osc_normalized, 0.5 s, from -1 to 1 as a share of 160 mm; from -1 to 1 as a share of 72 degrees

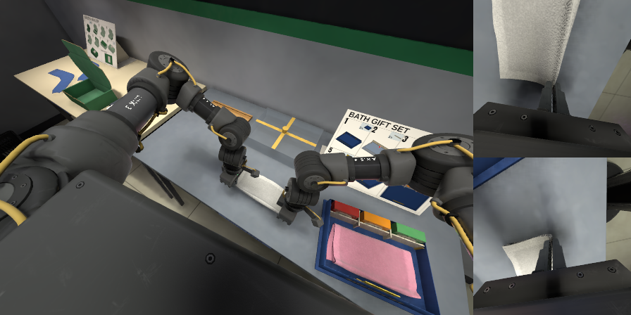R 370 -52 42, 0 0 -100, -99 16 0, 4. L 409 180 42, 1 0 -100, -99 16 -1, 5. Base. Head 25 54. Camera 116 31 684, 53 25 -81, 42 -91 0

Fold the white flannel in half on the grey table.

[-0.054, 0.009, -0.098, 0.000, 0.000, 0.000, 0.93, -0.056, 0.008, -0.102, 0.000, 0.000, 0.000, 0.92, 0.000, 0.000, 0.000, 0.000, 0.000]
